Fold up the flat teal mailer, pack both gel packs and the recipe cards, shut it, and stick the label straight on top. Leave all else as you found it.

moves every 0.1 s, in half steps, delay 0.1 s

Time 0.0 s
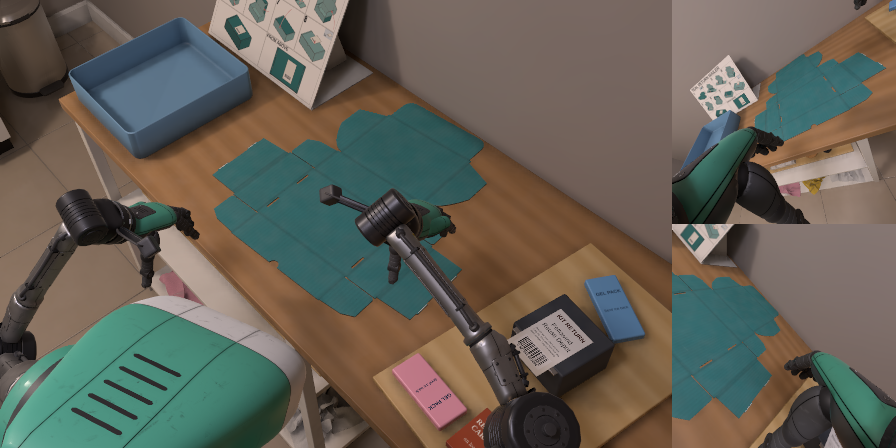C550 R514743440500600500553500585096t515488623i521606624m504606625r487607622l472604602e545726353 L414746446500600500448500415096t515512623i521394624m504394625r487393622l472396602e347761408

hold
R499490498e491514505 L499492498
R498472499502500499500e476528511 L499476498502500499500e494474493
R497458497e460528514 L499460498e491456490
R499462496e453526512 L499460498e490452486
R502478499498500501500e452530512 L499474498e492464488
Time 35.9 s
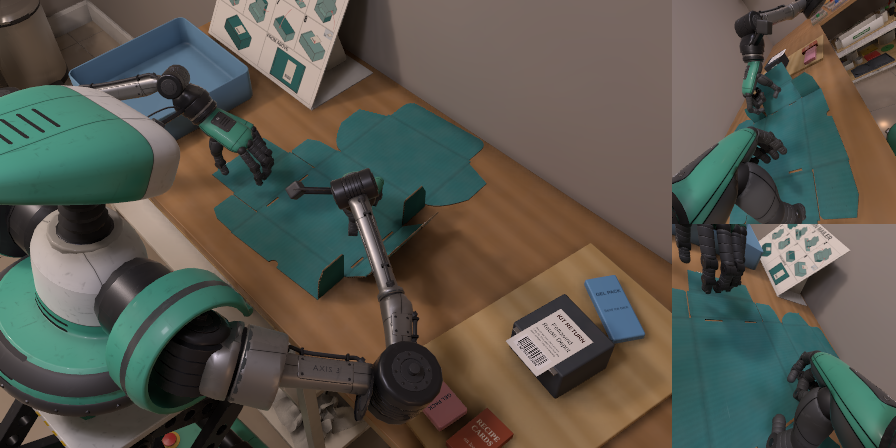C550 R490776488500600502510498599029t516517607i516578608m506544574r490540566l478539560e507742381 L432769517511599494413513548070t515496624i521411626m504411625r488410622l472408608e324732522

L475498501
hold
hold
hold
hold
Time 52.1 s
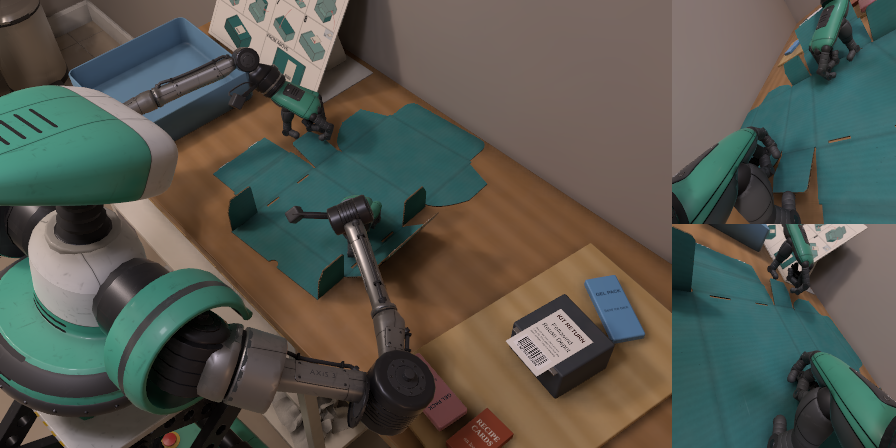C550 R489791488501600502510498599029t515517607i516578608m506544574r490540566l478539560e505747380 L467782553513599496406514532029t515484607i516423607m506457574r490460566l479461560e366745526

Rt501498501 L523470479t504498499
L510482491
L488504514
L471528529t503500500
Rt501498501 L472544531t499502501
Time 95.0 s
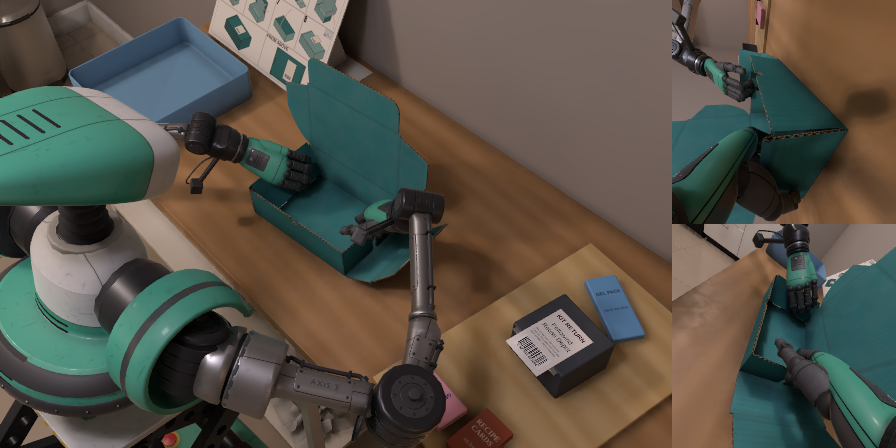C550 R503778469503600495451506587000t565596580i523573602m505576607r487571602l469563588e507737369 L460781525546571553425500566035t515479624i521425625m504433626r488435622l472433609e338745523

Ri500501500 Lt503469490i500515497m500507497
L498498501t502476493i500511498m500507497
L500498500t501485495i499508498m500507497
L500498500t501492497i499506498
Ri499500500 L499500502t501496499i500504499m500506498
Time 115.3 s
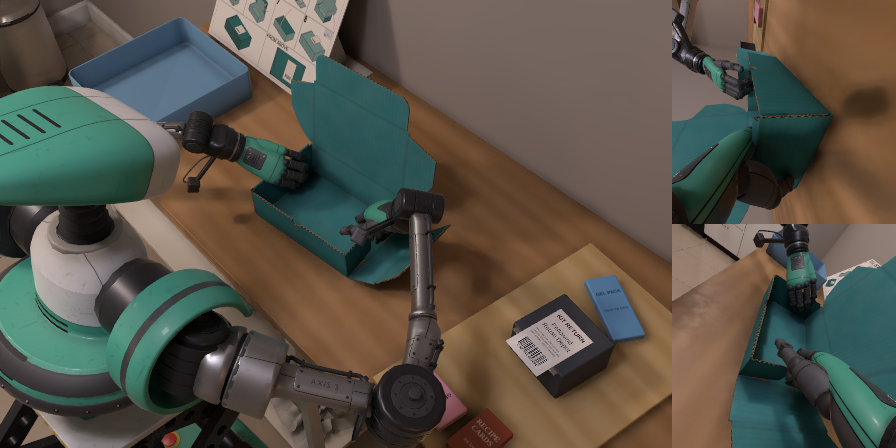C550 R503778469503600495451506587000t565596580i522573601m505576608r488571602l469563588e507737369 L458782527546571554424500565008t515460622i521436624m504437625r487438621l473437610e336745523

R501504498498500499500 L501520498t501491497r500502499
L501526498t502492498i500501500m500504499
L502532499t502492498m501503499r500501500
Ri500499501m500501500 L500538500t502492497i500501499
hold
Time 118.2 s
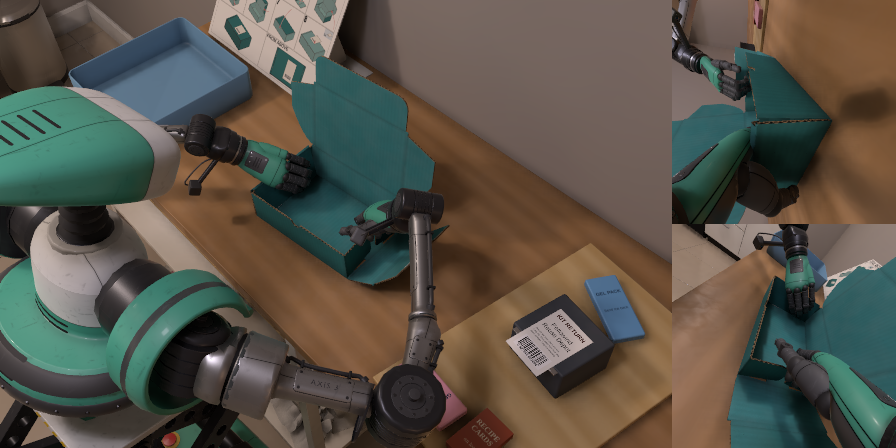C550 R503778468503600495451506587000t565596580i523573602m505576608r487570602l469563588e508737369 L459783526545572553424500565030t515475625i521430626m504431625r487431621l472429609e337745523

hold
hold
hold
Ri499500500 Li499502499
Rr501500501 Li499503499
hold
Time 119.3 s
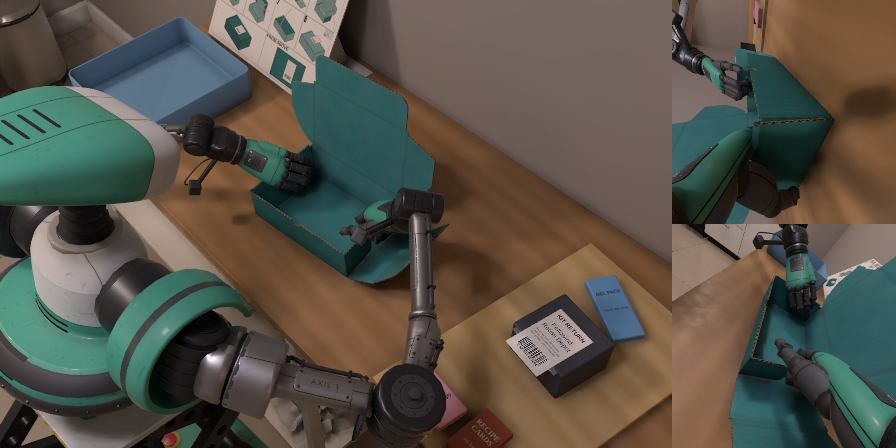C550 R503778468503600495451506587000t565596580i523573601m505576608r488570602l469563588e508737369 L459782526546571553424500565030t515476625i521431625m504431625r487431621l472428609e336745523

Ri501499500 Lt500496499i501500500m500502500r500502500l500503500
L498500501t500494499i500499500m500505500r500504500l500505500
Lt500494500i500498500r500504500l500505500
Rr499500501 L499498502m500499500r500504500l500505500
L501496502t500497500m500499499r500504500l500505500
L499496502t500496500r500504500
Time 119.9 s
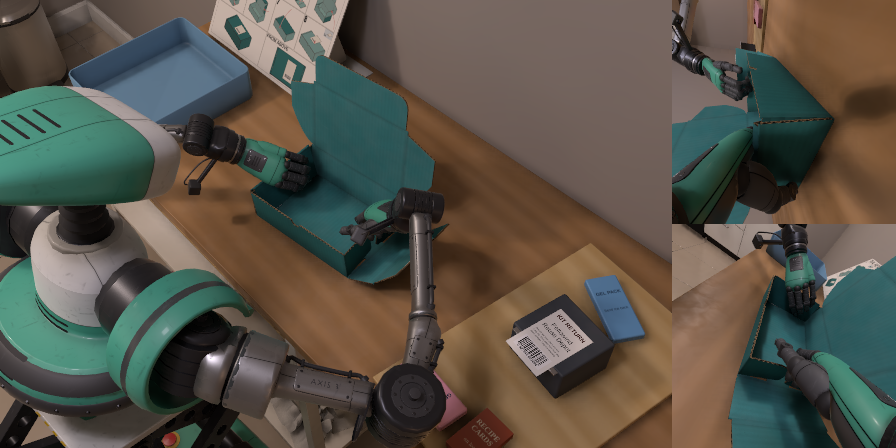C550 R503778469503600495451506587000t565596580i523573601m505575608r487570602l469563588e508737369 L459782526546571553424500565024t515470625i521429625m504432626r487435621l472435609e336745523

Rm499501499 L498496501t500496500m500501500r500499500l500504500
Ri500499501 L499496502t500496500m500500501r500499500l500504500
Rr500501500 L501494502t499496500m500500501l500504500
Lt499496500i499500500m500500499l501504500
Rm500501501 L500496500t500496500l501504500
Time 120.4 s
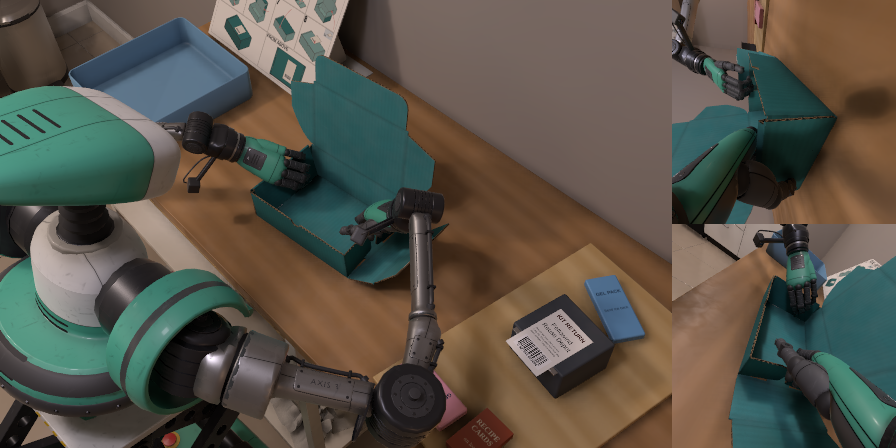C550 R503778469503600495451506587000t565596580i523573601m505576607r487571602l469563588e508737369 L458781526546571553424500565020t515464625i521428625m504431626r487435622l472441609e336744523

L498496501t500496499i500503500m500504499r500501500l500495501
L499496502t502484493i500509498m500507498r500503499l500492500
Rr501500500 Lt503474487i500515496m500510497r501504499
L500498500t503473486i500515496m500509497r501505498
Lt503477489i500510497m500507498r501506498
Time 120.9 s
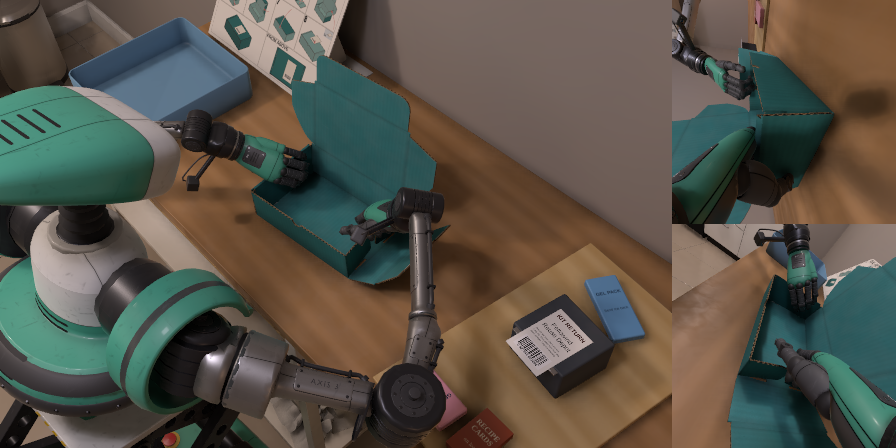C550 R503778469503600495451506587000t565596580i523572601m505576607r488571602l469563588e508737369 L458780527546571554424500565005t515456621i521437623m504436624r488436621l472434609e335744523

Lt503480490i500507498l500502500
Ri500501500m499500500 Lm500506498
Rm499499500r499500500 L502504499
L502510499t504479490
L502518499m501506498
Ri500500501 L501520498i499507498
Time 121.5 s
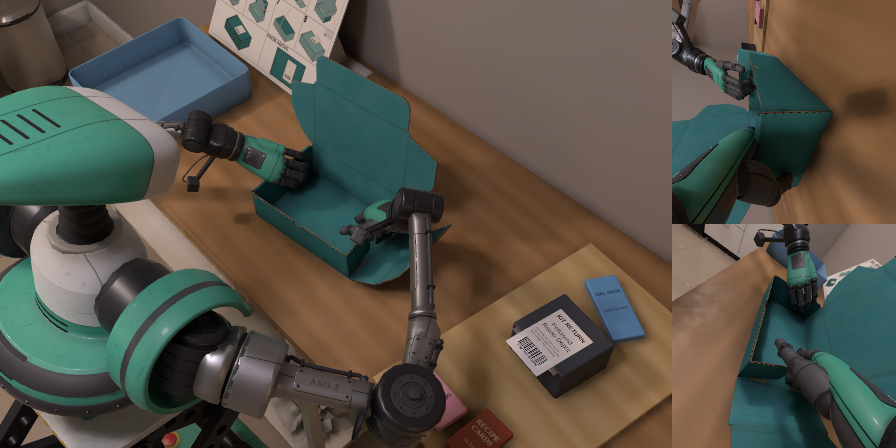C550 R503778469503600495451506587000t565596580i523573601m504576607r487570602l469563588e508737369 L458782527546571554424500566004t515456622i521437623m504436624r488436621l472436609e336745523

L499524498
L499530498
Ri500499501m501500500 L500532500t504478489i500508498m500506498r500502500
L500532500
hold
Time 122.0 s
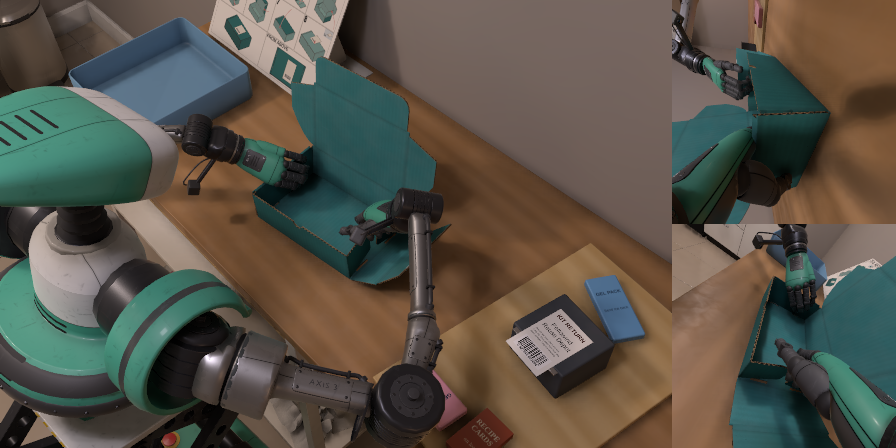C550 R503778468503600495451506587000t565596580i522574602m504576607r487570602l469563588e507737369 L458782527547570554424501565004t513456622i520437623m504437624r488437621l472436609e336745523

Lr500503499
Ri500499500 Lr500504499
Lt506480491i500507498r500503499
Ri501498500 L501532502t505484493i500504499m500504499
L499534502t505486494i500503499m500503499
Lt505488496i500502500r501502500
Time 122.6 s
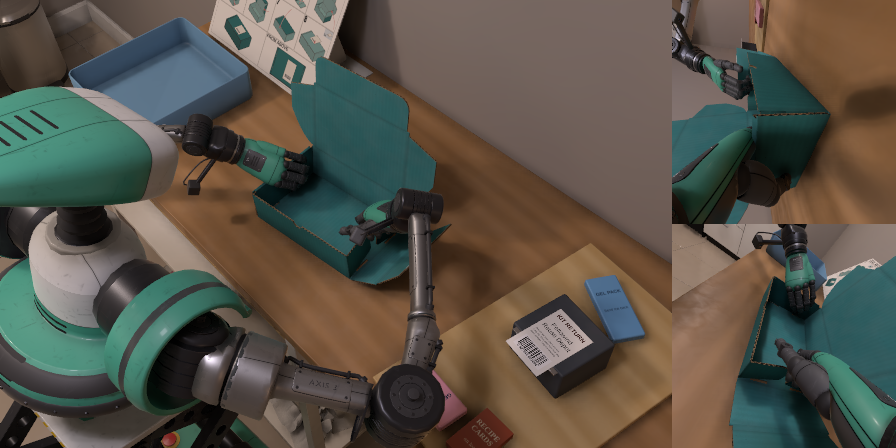C550 R503778468503600495451506587000t565596580i522573602m505576607r487570602l469563588e508737369 L458783526546571553424501565004t512456622i520437624m504437624r487437621l472436609e336745523

L497536505t505490497i500501500m500502500
L497538505t505491497
Li501500500
L496536507t505491497
L496536507
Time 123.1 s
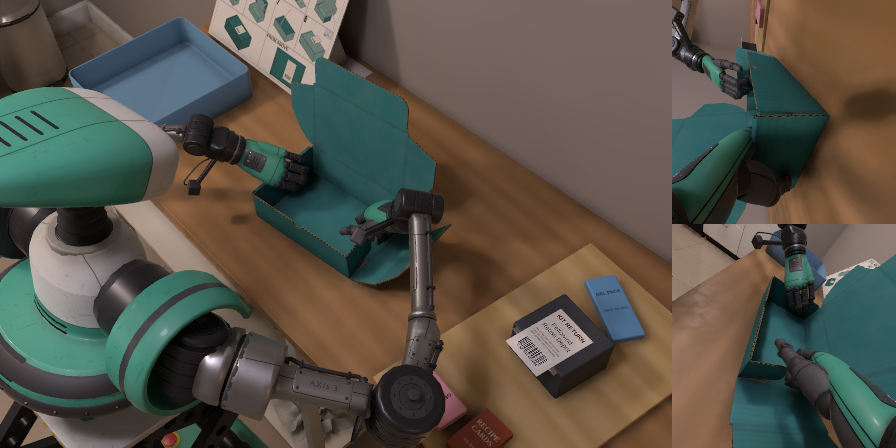C550 R503777468503600495451506587000t565596580i523572602m505576607r487570602l469563588e508737369 L458783526546572552424501565006t512458622i521437624m504437625r488437622l472436609e336745523

Lt505492497
Ri501500500 Lm500501499
hold
Li499500500
hold
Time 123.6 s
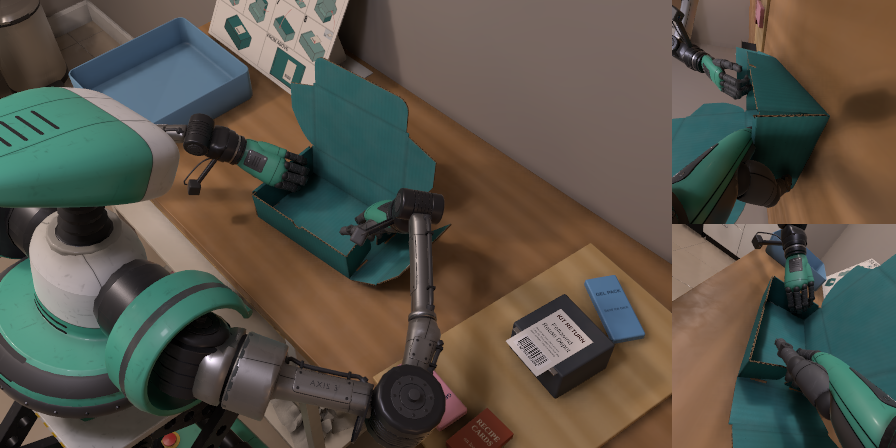C550 R503777468503600495451506587000t565596580i523573601m505576607r487570602l469563588e508737369 L458783526545573552424501565006t512458622i521437624m504437624r488437622l472436609e336745523

Ri500499500 Lt504490497m501502500
L496536507t505486495i500503499m501503499r500503499
L496540507t505485494i500504499m500504499l500501500
L496542507t505485494m500504499
Ri500500501 L494544508
L495546510
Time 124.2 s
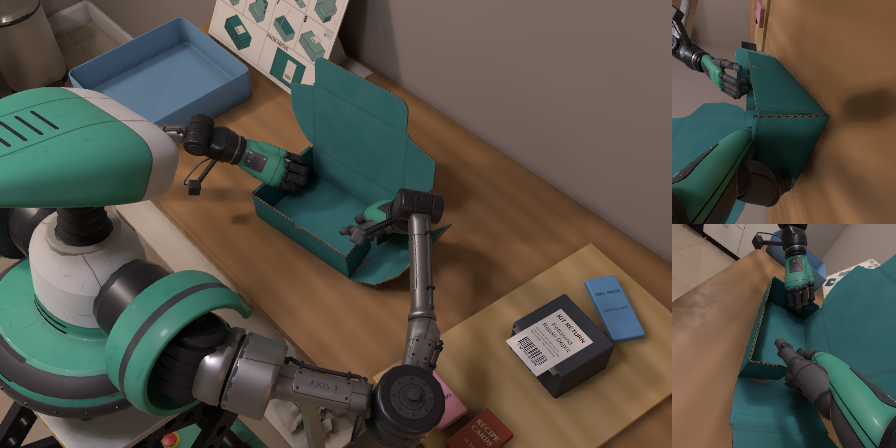C550 R503777468503600495451506587000t565596580i523573601m505576607r487570602l469563588e508737369 L458784526545573552424501565005t512458622i520438624m504437624r488437621l472436609e336745523

L495548510
Ri500500501
L495548510
Ri500499501
hold
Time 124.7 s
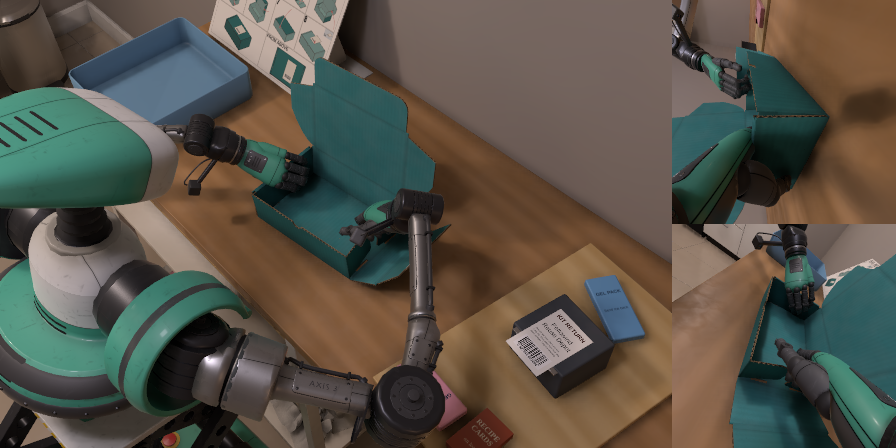C550 R503777468503600495451506587000t565596580i523573602m505576607r487570602l469563588e508737369 L458784526545573551424501565005t511458622i520438624m504437625r488437621l472436609e336745523

Ri500499500
hold
hold
hold
hold
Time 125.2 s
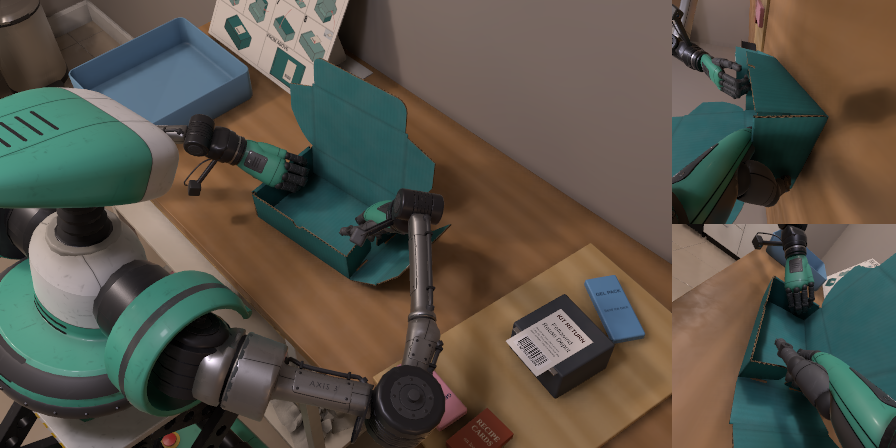C550 R503778468503600495451506587000t565596580i522573602m505576607r487570602l469563588e508737369 L458784526545573552424501565005t511458622i520438624m504437625r488437621l472436609e336745523

L496538507
L497528505t507477490i500507498m500506498r500503499
L499520502t508475488i500508497
R501498502 L500512500i500509497m500507497r500504499l501502500
R502464499r501500500 L500510500t507475488
R502424499500498500500i501500500m499500500
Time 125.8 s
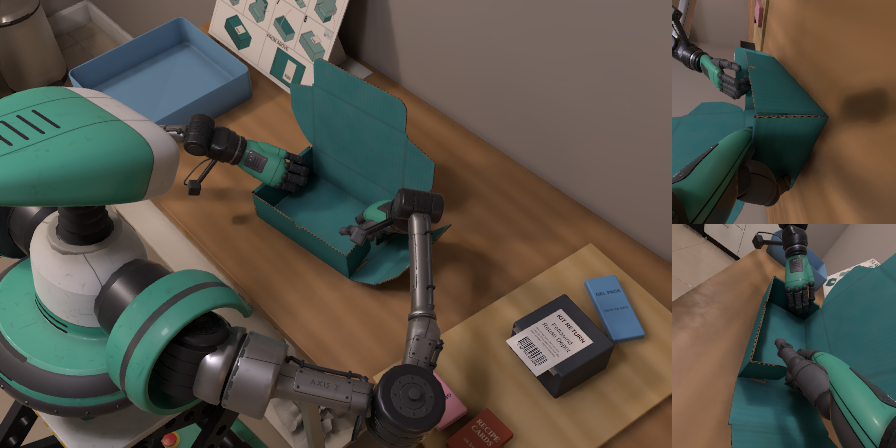C550 R503778468503600494451506587000t565596580i522573602m505576607r487570602l469563588e508737369 L458784526544573552424500565004t511457622i521438624m504437625r487437622l472436609e336746523

R504400501505492503500 Ll500501500
R506402500511486507500
R510418499516480512500
R513434500519476515500i499500500r499500500
R513448500520476517500e502494508
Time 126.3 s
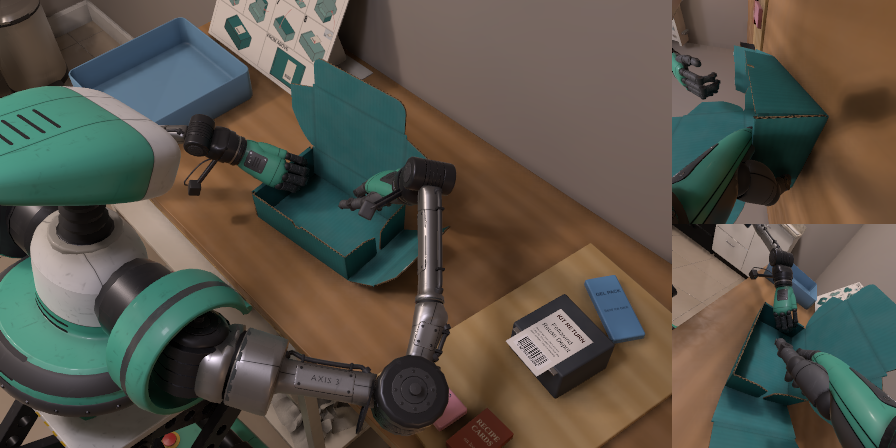C550 R505755468498600503442496581000t565596580i523573602m504576607r488570602l469563588e509732371 L458784526545572552424500565004t512457622i521438624m504437625r487437622l473436610e336745523

R513456500519476515500
R508472500512484511500
R504490501
hold
hold
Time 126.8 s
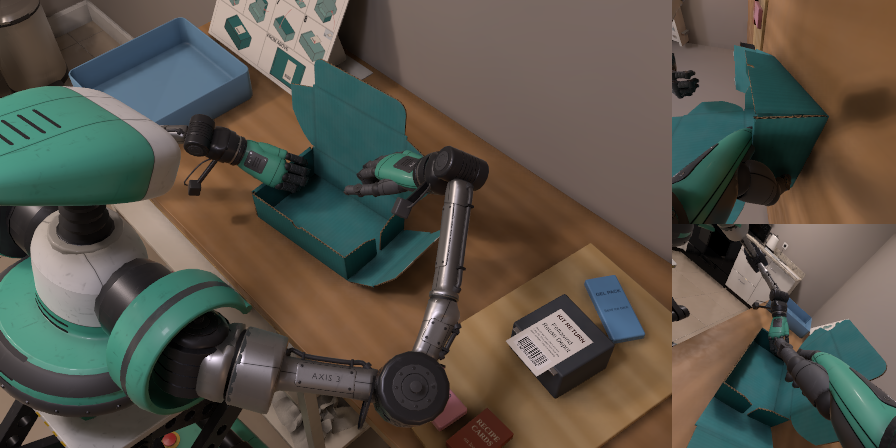C550 R506747469488598513432482572000t565596580i522573602m504576607r487570602l469563588e509732373 L458784526545572552424500565004t512457622i521438624m504437625r487437622l473436610e336745523

hold
Rt502497501i500501502
Rt511478514i500507513m500504504r500502502
Rt506447533i499519522m500510509r501509511l501505508
Rt479419543i499528519m500523516r501522517l503519517
Rt444412530i499524509m500525513r501529516l503534515
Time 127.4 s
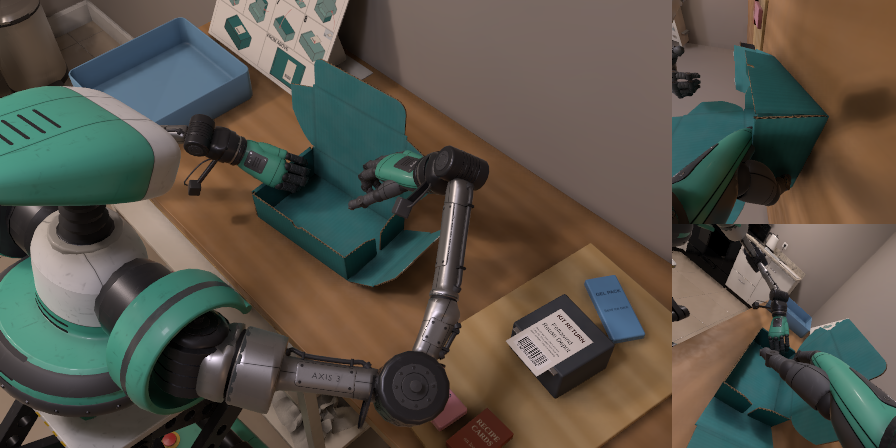C550 R506747469488598513433482572024t572550610i522592623m504586618r487580613l470569597e509732373 L458784526545572552424500565004t512457622i521438624m504437625r487437622l473436610e336745523

Rt449440514m500517507r500526508l502535505
Rt468469500m500508502
Rt491488497i500501500m500504501r500506500
Rt492495499l501502499
Rl501500500
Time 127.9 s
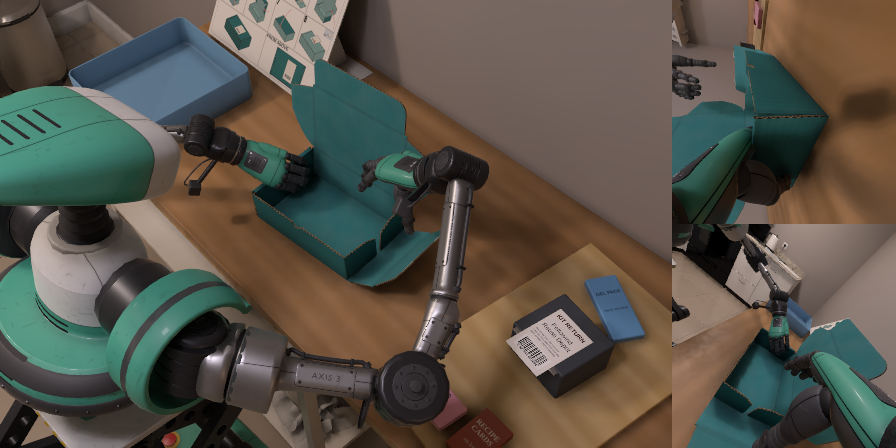C550 R506747469488598513433482572096t521489624i521606624m504606625r488606621l471603602e509732373 L458784526545572552424500565004t512457622i521438624m504437625r487437622l473436610e336745523

Rl501501500 Lr501505498l499501499
R515506487503500503500t499505501i500495501m500494499r500494500l500497502
R541518463509500508500t500511502i500489501m500489500r500488500l500493504
R566528441514498512500t500515502i500488501m500488500r500488500l500492504 Ll500502500
R574532434515498514500i500492499m500487500r500488500l501491504
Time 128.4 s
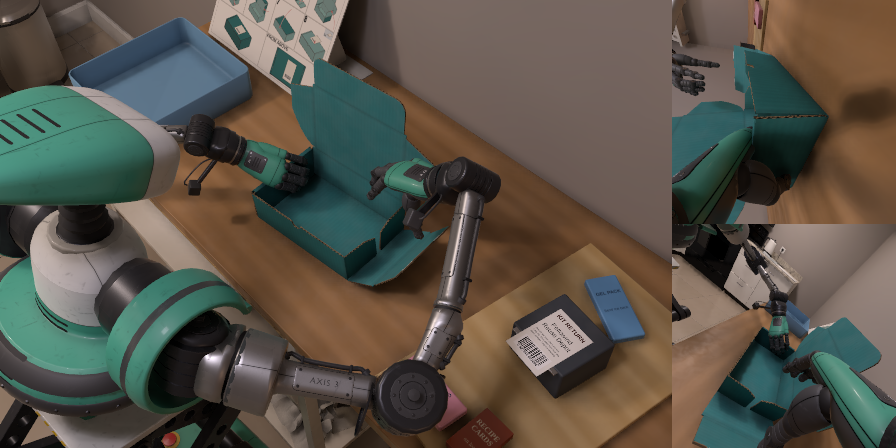C550 R513750463483597518433476570084t515496624i521595626m504597625r488596621l472598606e508733367 L458784526545572552424500566004t512457622i521438624m504437625r488437622l472436609e336745523

R574532434515498514500t500507500i500492499m500488500r500488500l501491503
R573534437513498515500i500489500m500488500r500488500l500492503
R565542443512498513500t500501498i500488500m500488500r500488500l500489502e493506483
R551556456509498510500t500507499i500488500m500488500r500488500l500486501e495508491
R533570469506498507500t500510500i500494500m500495500r500495500
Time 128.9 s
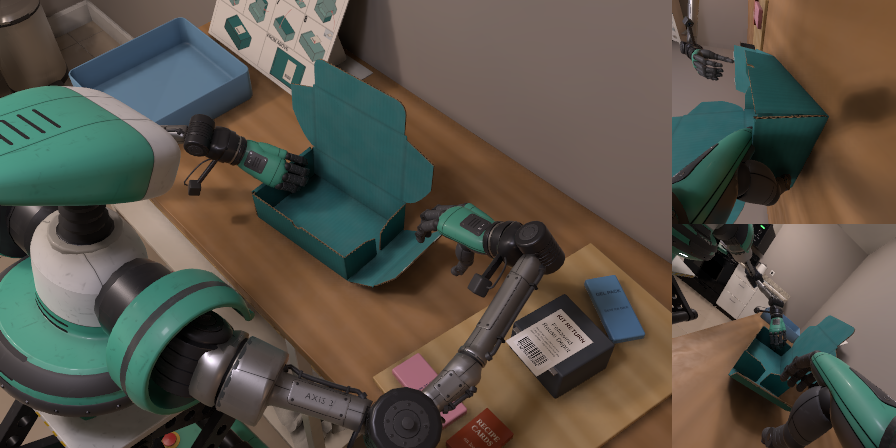C550 R529759448472592529436460565058t515506625i521579625m504578625r488578621l473582610e506735361 L458784526545572552424500566004t512457622i521438624m504437625r488437622l472437609e336745523

R515582487t500511500i500495500m500495500r500496500l500498499
R496576507t500511500i500496500r500498500l500498499
R480560523t500506499i500495499m500496499l500499500
R462532534t499500500i500498500m500499500l500498500
R452500543t499500500
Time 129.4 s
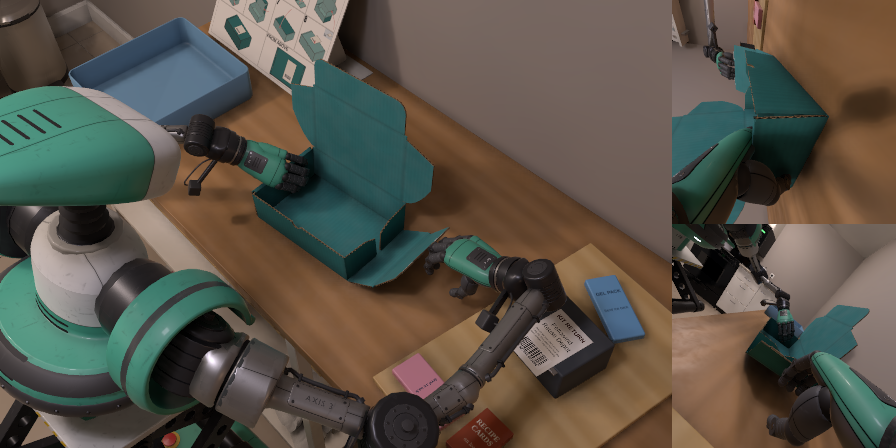C550 R528775449470591530436458565039t515519624i521572625m504573625r488574621l473576609e505740361 L458784526545572552424500566004t512457622i521438624m504437625r488437622l472437609e336745523

R448476549t500511499i500496500m500498500
R448464549t502521496i500490498m500495499
R450460548t500501500i500501500m500501500e504492507
R449460546
R450466548
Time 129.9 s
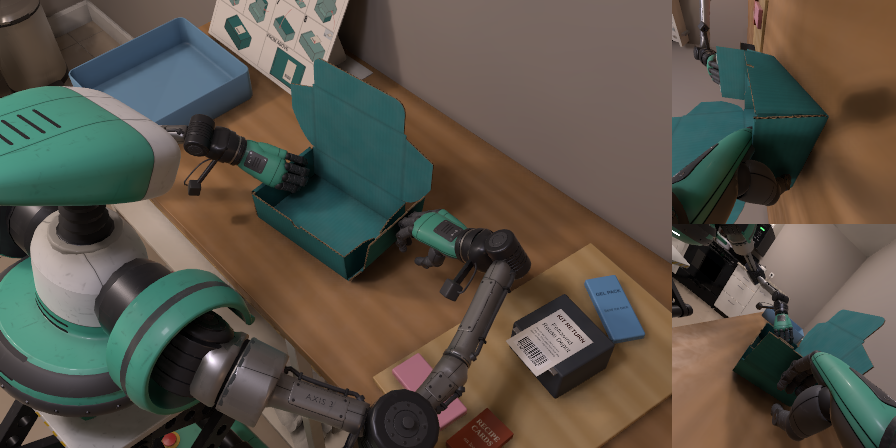C550 R516768461471591529436459565026t516529623i521568625m504571625r488574621l473576609e505741363 L458784526546572552425500566004t512457622i521438624m504437625r488437622l472437609e336745523

R446474549m500503501
R450484548
R456492540497500497500m499502501
R466504533494500493500 Lt505476488l501501500
R471512528493500492500
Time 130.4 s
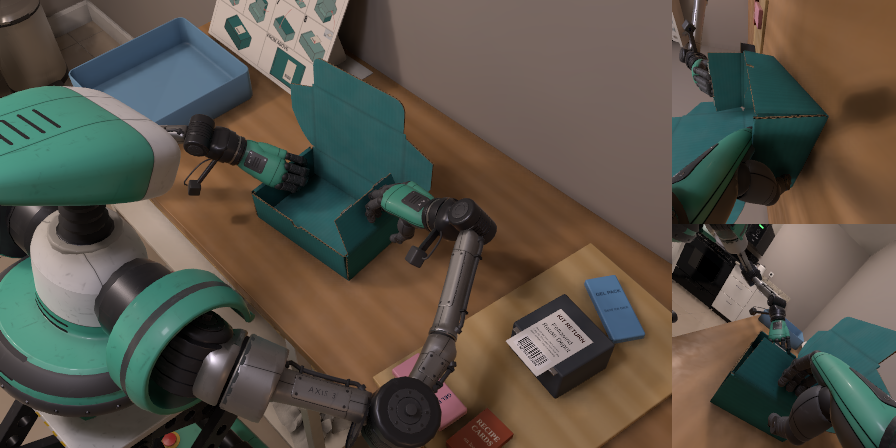C550 R503764472473592527435461566037t515521624i521573625m504574626r488574621l473576609e506741369 L458784526546572552425500566004t512457622i521438624m504437625r488437622l472437609e336745523

R476518524493500492500m500501500
R477526521491500490500
R482526518491500492500i500504501e502496514
hold
Ri500504501m500502500
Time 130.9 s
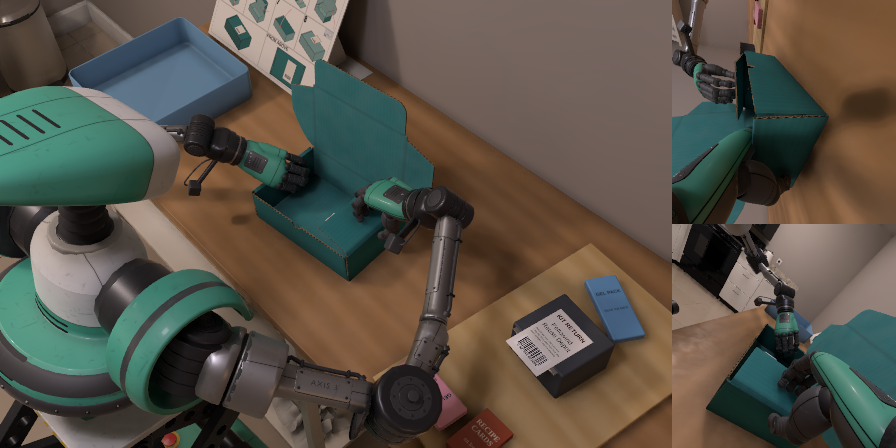C550 R499768476478595522433469568037t515521624i521571625m504573625r488574621l473576609e506742373 L458784526545572552424500565004t511457622i521438624m504437625r488437622l473436610e336745523

Ri500504500
hold
R498504501498500499500m500499500
R495508504488500489500
R492514509481500477500
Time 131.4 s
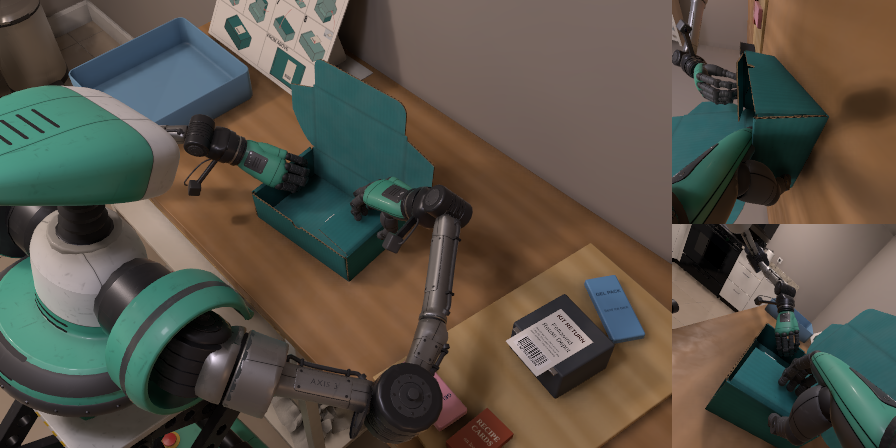C550 R498769477481596520432472568039t515521624i521575625m503574625r488574621l473576609e507741374 L458784526545572552424500565004t511457622i521438624m504437625r488437622l473436610e336745523

R493522511482502466500i500500501
R497528509491504461500i500498500m501499501
R500528508501504460500
R502526508508502462500
R504524505517502466500i500499500
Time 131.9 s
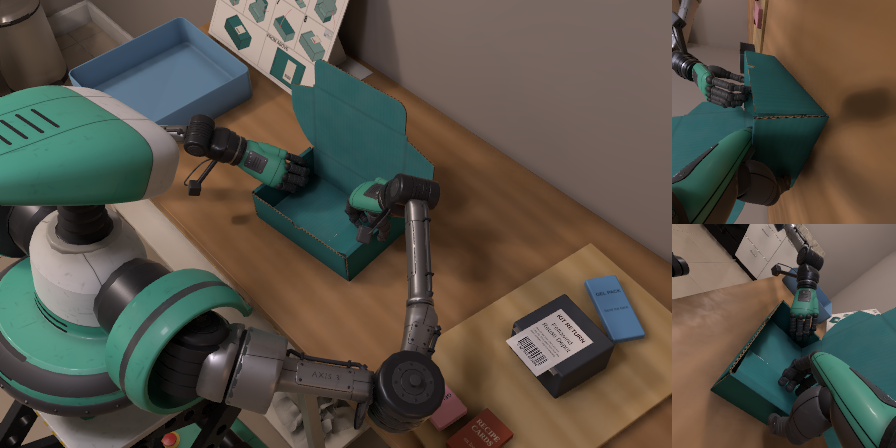C550 R498774479509599513430497571038t515521624i521574625m505573625r488574621l473576609e508739376 L458784526545572552424500565004t511457622i521438624m504437625r488437622l473436610e336745523

R503524503524500470500
R506522505529500471500
R506524505529500471500m500501500
R508524506529500471500i500498500
R507524504529500471500
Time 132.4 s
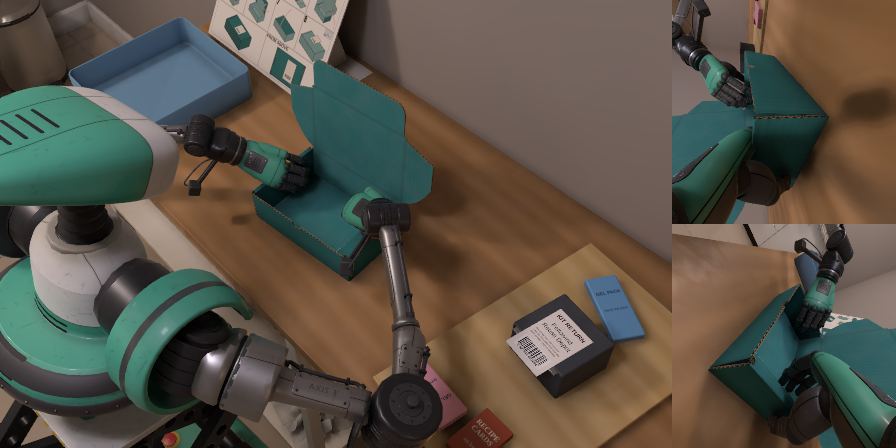C550 R500779481536586535430500571038t515521624i521575626m505573626r488574621l473576609e506740365 L458784526545572552424500565004t511457622i521438624m504437625r488437622l473436610e336745523

R508524506529500471500
R506522505527500473500i500497500
R505516503520500482500
hold
hold
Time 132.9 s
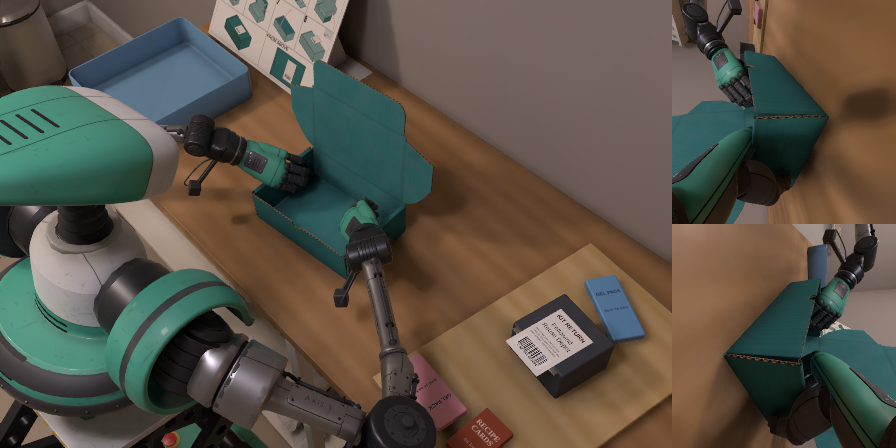C550 R501782482550570550429500571038t515521624i521574626m505574626r488574621l473576609e503742359 L458784526545572552424500565004t511457622i521438624m504437625r488437622l473436610e336745523

Ri500498499
hold
Rm499494500r500495500l500495500
Ri500501500
R506502498m500494499r500495500l500495500
Rm500494499r500495500l500495500
R508502498t501505499i500498500m500498499r500497500l500497500
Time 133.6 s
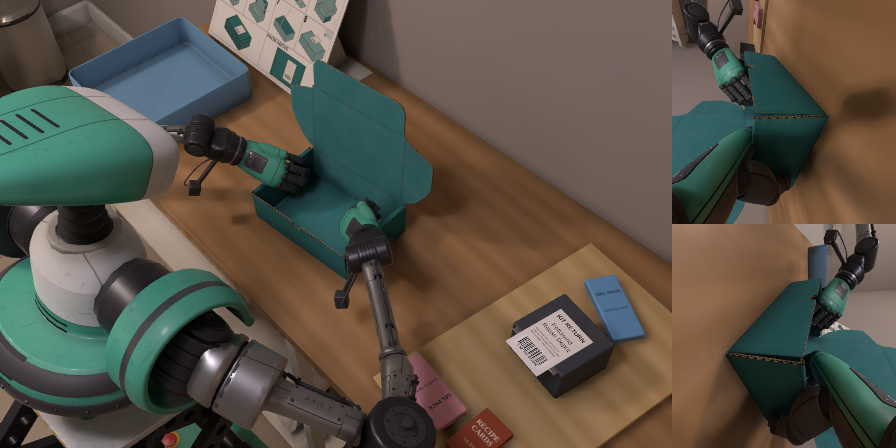C550 R501782482550570550429500571036t515521624i521575625m504569626r488568621l472570609e503741359 L458784526545572552424500565004t511457622i521438624m504437625r488437622l473436610e336745523

Rt502517497i500492499m500494498
R508500498t503527492i500486497m501492497
Rt503527491i500485497m501491497
R502498499t501517495i500490498m500491498r500499500l500499500
R500500500t501516495i499491498m500491498r500496500l500496500
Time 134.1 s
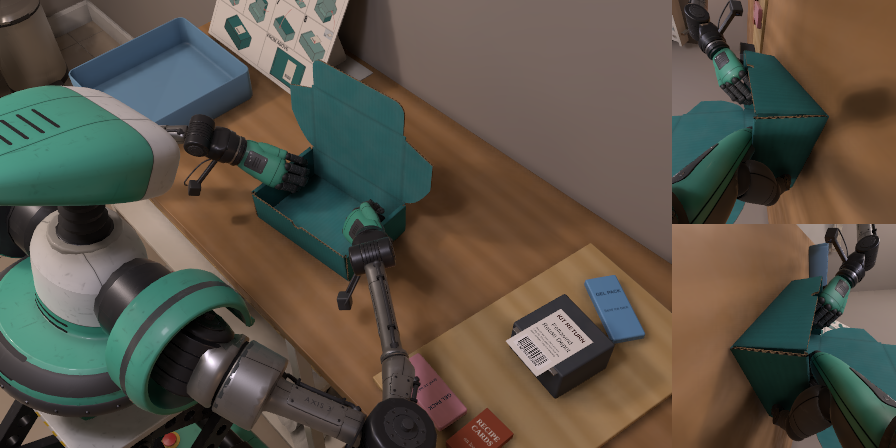C550 R503783481550570550430500571019t516533622i521568624m504565625r488566621l472568609e503741358 L458784526545572552424500565004t511457622i521438624m504437625r488437622l473436610e336745523

R502500499t502519493i499489497m500490497
R504500499t501513496i500493499m500492498
Rt501515495i500491498m500491497r500498500l500497500
R504498499t502518494i500489498m500490497l500498500
R505500496t502521493i499487497m501489496 Lm501507498r500504499l499502499
Rt503523491i499486496m501488495r500499500
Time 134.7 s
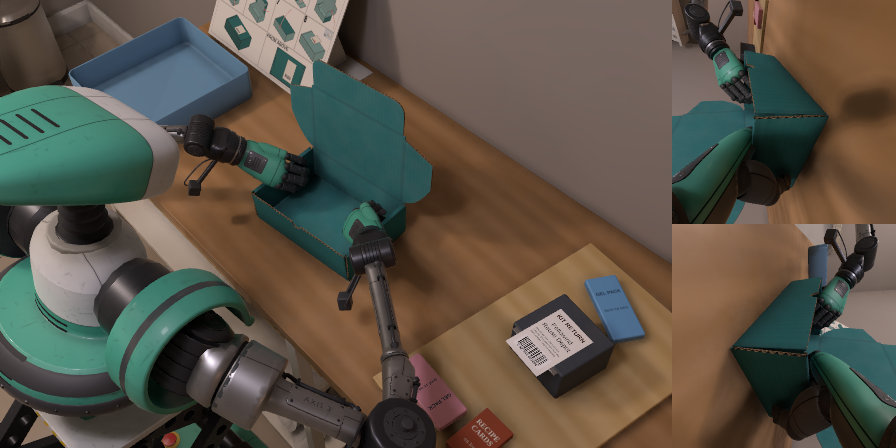C550 R503782481550570550429500571018t515533623i521568625m504564626r488562622l472563609e503741358 L458784526545572552424500565004t511457622i521438624m504437625r488437622l473436610e336745523

R507500496m501487495r500496498
Rt502522491r500495498
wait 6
Lr500505498l501502500
hold
hold
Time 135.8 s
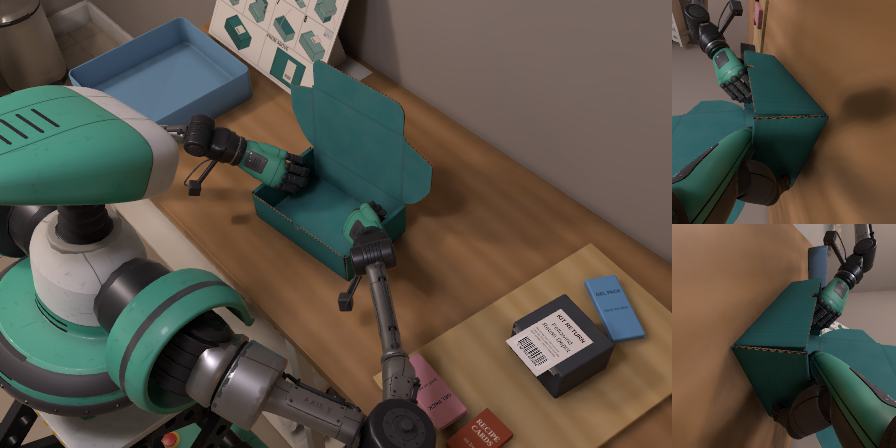C550 R503782480550571550429500571017t516534623i520568625m504565626r487561621l472563609e503740357 L458784526546572552425501566004t511456622i521438624m505437625r487437622l472436609e336745523

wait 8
R506504500t501514495i500490498m500491497r500498499
R506506500t500503499i500498499m500498499r500499500
R504508501t500499500i500501500m500501500r500501500l500501500
R504510501t500499500i500501500m500502500r500502500l500502500
R502512501t500498500i500502500m500502500r500502500l500503500
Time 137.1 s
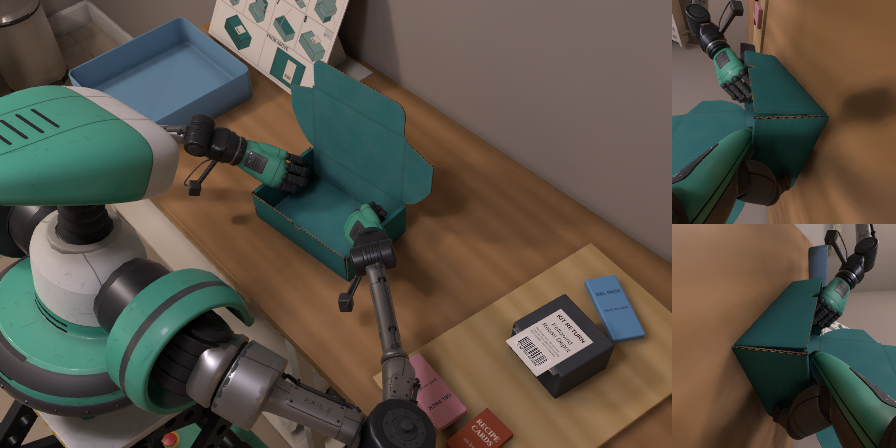C550 R503783480550570550429500571020t515532623i520569625m504566626r487562621l472563609e503741358 L458784526545572552424500565004t511457622i521438624m505437625r487437622l472436609e336745523

R502512501t500498500i500502500m500502500r500503500l500503500
R501508502t500493501i500504500m500505500r500505500l500507500
Rt500493501i500504500r501507500l500508500
Rt500494501i500504500m501504499r500507500
Rt500496501i501502500m500501499r500504500
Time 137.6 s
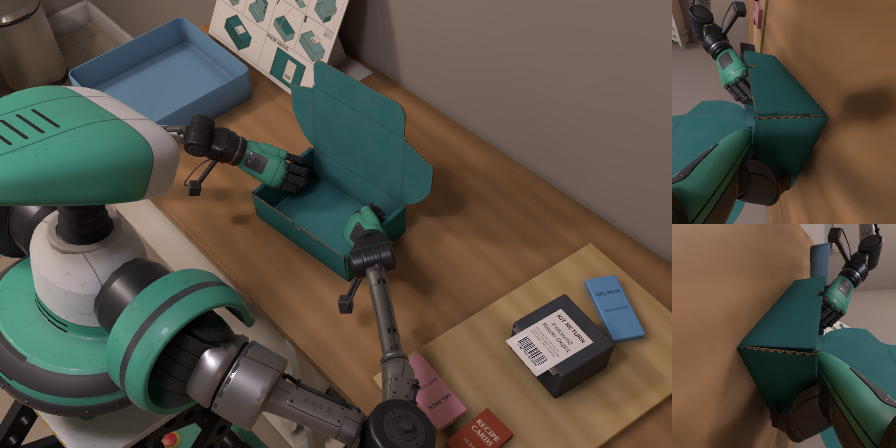C550 R503785481550570550430500571033t515526624i520575625m504572626r488569621l472571609e503741358 L458784526545572552424500565004t511457622i521438624m505437625r487437622l472436609e336745523

Ri501501500m500499499
Rm500498500
Rt500505500i500501500m500495500r500495500l500495500
R502498499m500501500
Rt500505500m500501500l500495500
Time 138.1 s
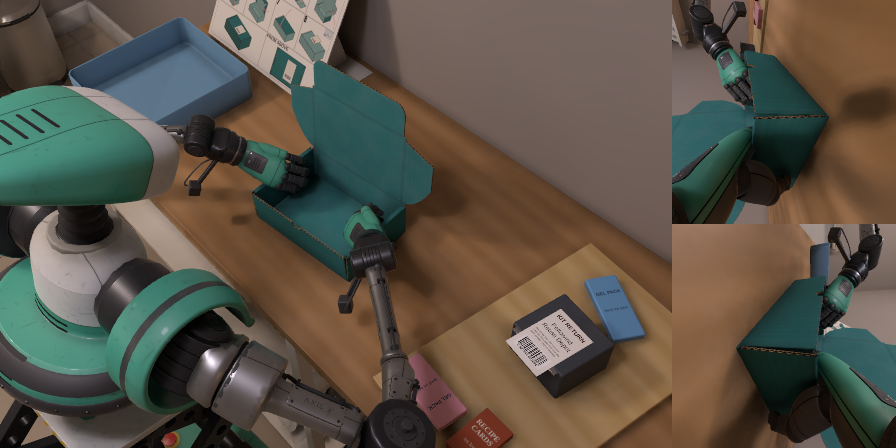C550 R503785481550570550430500571035t515525625i521578625m504572626r487570621l472571609e503741358 L458784526545572552424500565004t511457622i521438624m505437625r487437622l472436609e336745523

R502496499t500504500r500495500l501495500
Rt500504500r501500500l500495500
R502496499t500504500r501500500l500495500
R502496499t500504500r500501500l500495500
R502496499t500504500l500495500
